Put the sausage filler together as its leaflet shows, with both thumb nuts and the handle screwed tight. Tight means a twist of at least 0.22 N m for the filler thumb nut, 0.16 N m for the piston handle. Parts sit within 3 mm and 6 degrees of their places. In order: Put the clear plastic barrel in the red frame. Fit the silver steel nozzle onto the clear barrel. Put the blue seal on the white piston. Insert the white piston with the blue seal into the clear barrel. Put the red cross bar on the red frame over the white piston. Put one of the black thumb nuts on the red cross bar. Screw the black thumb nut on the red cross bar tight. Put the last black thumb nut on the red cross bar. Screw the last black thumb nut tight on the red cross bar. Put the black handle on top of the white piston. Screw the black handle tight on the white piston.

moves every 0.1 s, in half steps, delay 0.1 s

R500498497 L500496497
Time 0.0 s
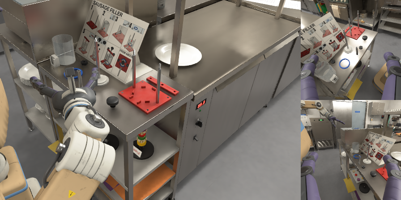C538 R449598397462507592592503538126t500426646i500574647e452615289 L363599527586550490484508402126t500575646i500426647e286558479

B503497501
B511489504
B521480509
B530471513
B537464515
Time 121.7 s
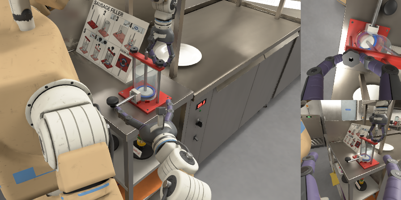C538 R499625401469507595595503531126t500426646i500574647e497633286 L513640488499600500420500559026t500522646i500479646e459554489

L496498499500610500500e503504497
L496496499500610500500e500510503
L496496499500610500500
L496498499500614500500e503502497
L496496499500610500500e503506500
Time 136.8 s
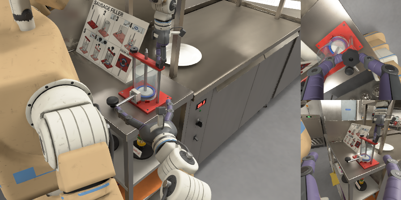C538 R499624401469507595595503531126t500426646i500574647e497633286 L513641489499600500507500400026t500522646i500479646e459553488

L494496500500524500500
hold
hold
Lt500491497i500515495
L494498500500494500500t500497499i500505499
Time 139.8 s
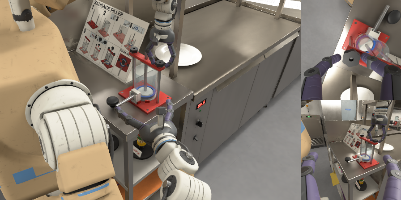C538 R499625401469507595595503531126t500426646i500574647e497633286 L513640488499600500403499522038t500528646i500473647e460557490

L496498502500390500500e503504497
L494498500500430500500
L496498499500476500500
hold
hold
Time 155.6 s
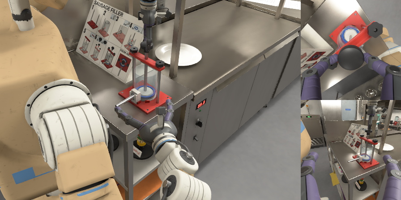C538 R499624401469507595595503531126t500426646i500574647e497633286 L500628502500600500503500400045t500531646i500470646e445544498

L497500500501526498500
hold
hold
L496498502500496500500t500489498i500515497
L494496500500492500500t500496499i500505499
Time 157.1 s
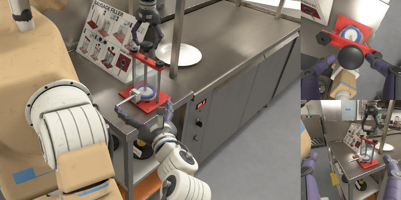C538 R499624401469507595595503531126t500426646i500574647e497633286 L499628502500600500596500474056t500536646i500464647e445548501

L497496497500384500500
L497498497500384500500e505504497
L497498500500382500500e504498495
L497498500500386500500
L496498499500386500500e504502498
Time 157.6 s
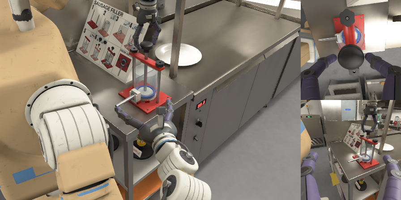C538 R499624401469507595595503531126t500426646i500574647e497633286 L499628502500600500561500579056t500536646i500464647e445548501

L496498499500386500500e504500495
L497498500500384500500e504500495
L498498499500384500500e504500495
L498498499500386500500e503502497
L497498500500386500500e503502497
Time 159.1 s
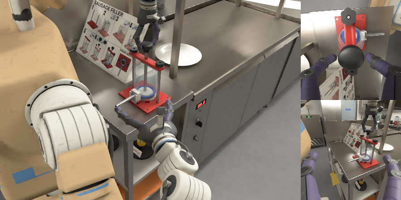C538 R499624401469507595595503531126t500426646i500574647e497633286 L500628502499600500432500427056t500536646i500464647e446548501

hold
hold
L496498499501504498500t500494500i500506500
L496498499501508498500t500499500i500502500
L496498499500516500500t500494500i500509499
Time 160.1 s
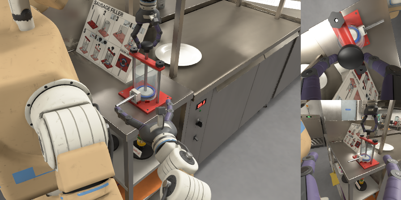C538 R499625401469507595595503531126t500426646i500574647e497633286 L500628502500600501404500473047t500532646i500468647e445547500

L497498497499616502500t500487497
L496498499499618502500t500486497i500521495e504500495
L496498499500618500500i500520495
L496498499500616500500e503504500
L496498499500618500500
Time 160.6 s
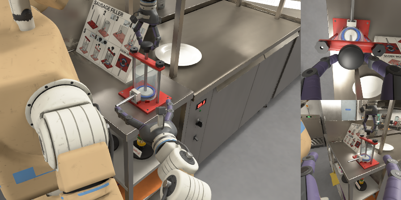C538 R499624401469507595595503531126t500426646i500574647e497633286 L500628502500600500430500571045t500531646i500470646e445544498

L496498499500618500500e504504498
L496498499500616500500
L496498499500614500500e504506501
L496498499500618500500
L496498499500616500500e504502498
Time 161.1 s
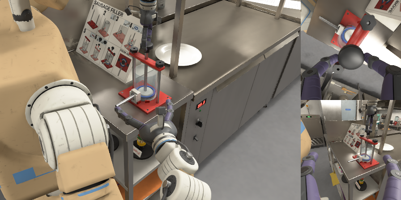C538 R499624401469507595595503531126t500426646i500574647e497633286 L500628502500600500541500591045t500531646i500470646e445544498

L496498499500616500500e504506501
L494498500500616500500e503508503
L494498500500618500500
L496498499500616500500e504502498
L497498500500614500500
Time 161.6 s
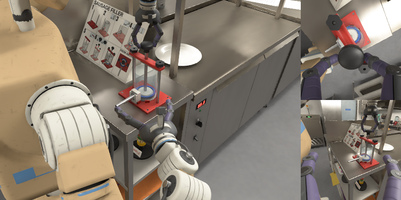C538 R499624401469507595595503531126t500426646i500574647e497633286 L499628502500600500598500518045t500532646i500470646e445544499

L496498502500616500500e504502498
L497498500501616498500e504506501
L497498500500618500500e504508501
L497498500500618500500
L497498500500616500500e505502497
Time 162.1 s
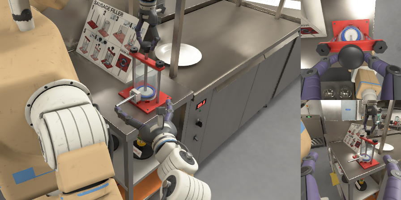C538 R499625401469507595595503531126t500426646i500574647e497633286 L499628502500600500554500416045t500532646i500470646e445544499

L497498500500618500500
L497498500500610500500
L496498499500570500500
L496498499500526500500
hold
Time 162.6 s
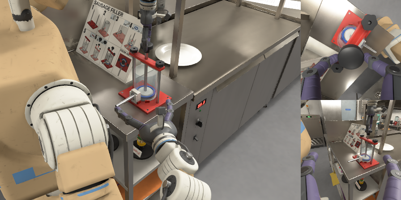C538 R499624401469507595595503531126t500426646i500574647e497633286 L499628502500600500482500402045t500531646i500470646e445543497

hold
L497498500500498500500t500489497i500515496
L497498500500494500500t500496499i500505499
L496498499500480500500t500501500i500499500
L496498499501460498500t500503500i500497500
L497498500501428498500t500505500i500496500
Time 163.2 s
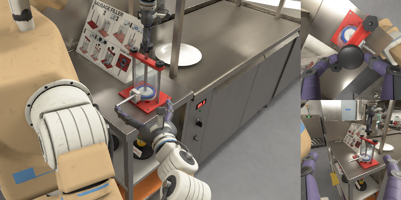C538 R499624401469507595595503531126t500426646i500574647e497633286 L499628502500600500492500400048t500532646i500468647e445543497

L497498500500400500500
L496498502498388499500i500497500
L496498499498386499500
L496498499500384500500e506510502
L496498499500384500500e507502495
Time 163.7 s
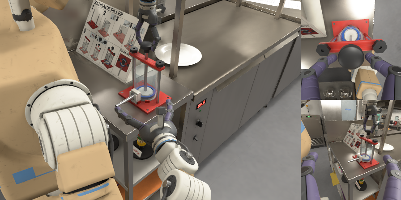C538 R499624401469507595595503531126t500426646i500574647e497633286 L499628502500600500583500445056t500537646i500464646e445547501

L497498497500386500500
L496498499500386500500e505502497
L497498500500384500500e505496494
L496498499500384500500e504498495
L496498499500384500500e505502497
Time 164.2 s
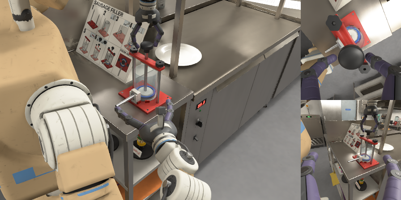C538 R499624401469507595595503531126t500426646i500574647e497633286 L499628502500600500588500547056t500537646i500464646e445547501

L497498500500386500500
L498498499500384500500e505502497
L497498500500386500500e501494493
L496496499500386500500
L496498499500384500500e504502498
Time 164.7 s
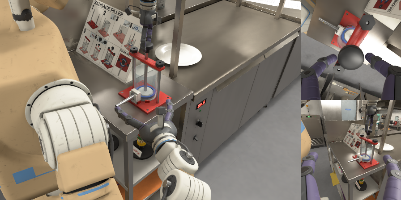C538 R499625401469507595595503531126t500426646i500574647e497633286 L499628502500600500502500600056t500537646i500464646e445548501

L497498500500384500500
L497498500501386498500e503502497
L497500500498384499500e501498496
L497498500498386499500
L497496500500384500500e504502498
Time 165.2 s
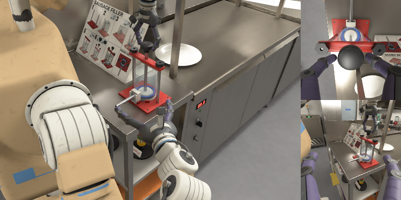C538 R499624401469507595595503531126t500426646i500574647e497633286 L500628502500600500413500549056t500537646i500464646e446548501

L497498500500384500500e502496494
L497498500500384500500
L496498499500386500500e503504500
L497498500501384498500
L497496500501394498500e503508503
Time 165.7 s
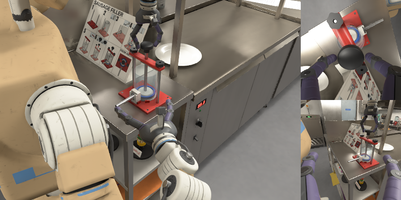C538 R499624401469507595595503531126t500426646i500574647e497633286 L500628502500600500415500447056t500537646i500464646e446548501

L496498499498430499500
L494498500500474500500
L496498502500496500500
L497498500
Lt500494500i500506500
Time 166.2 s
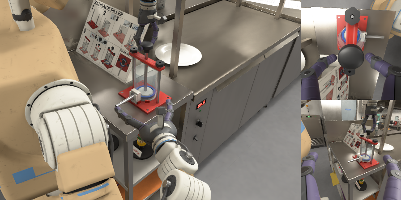C538 R499624401469507595595503531126t500426646i500574647e497633286 L499628502500600500435500424056t500537646i500464646e446549501

L496498499500504500500t500499500i500502500
L497498500500510500500t500494499i500509499
L498498499500518500500t500495500i500505500
L498498499500530500500
L497498497500564500500t500496500i500506499
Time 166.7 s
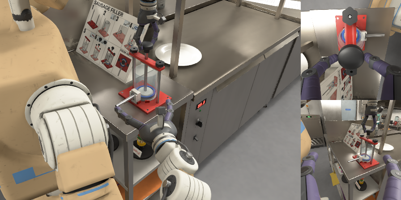C538 R499624401469507595595503531126t500426646i500574647e497633286 L500628502499600500428500430047t500533646i500468647e446549501

L497498497500598500500t500491498i500514497e499484489
L497498497500612500500t500487496i500521494
L497498497500616500500
L497498497500618500500t500486496i500522494
L496498499500614500500t500486497e503500497
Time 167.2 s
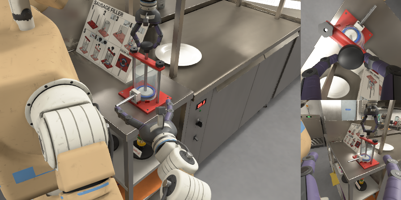C538 R499625401469507595595503531126t500426646i500574647e497633286 L500628502500600500401500516045t500531646i500470646e445545499

L496496499500616500500
L496498499500616500500e504502498
L494498498500614500500e504506501
L496498499500614500500
L496498499500616500500e505502497
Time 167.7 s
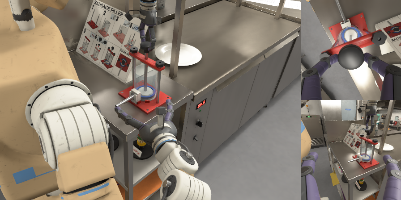C538 R499625401469507595595503531126t500426646i500574647e497633286 L500628502500600500467500594045t500532646i500470646e445544499

L494498498500616500500e507508501
L494498500500618500500e507508501
L494498500500614500500
L494498500502614501500e505502497
L494498500502618501500
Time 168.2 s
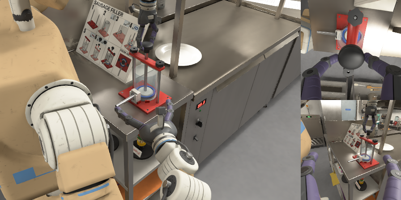C538 R499624401469507595595503531126t500426646i500574647e497633286 L499628502500600500568500574045t500532646i500470646e445544499

L496498502500616500500e504502498
L496498502500616500500e504506501
L496498502500618500500e504506501
L496498502500618500500e504502498
L497498500500614500500e504504498
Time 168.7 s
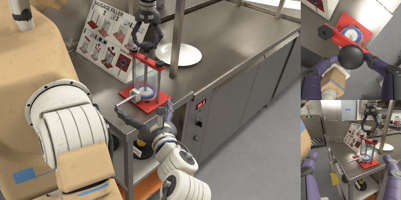C538 R499624401469507595595503531126t500426646i500574647e497633286 L499628502500600500597500474045t500532646i500470646e445545499

L497498500500616500500
L497498500500618500500e504500495
L497498500500618500500e506506500
L497498500500616500500
L497498500500610500500
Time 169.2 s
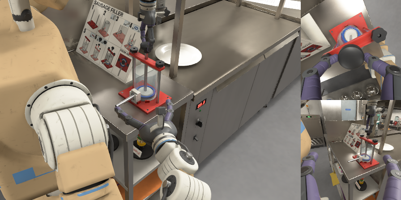C538 R499625401469507595595503531126t500426646i500574647e497633286 L499629502500600500524500403045t500532646i500470646e445545499

L497498500500570500500
L496498499500526500500
hold
hold
L497498500500498500500t500489497i500515496
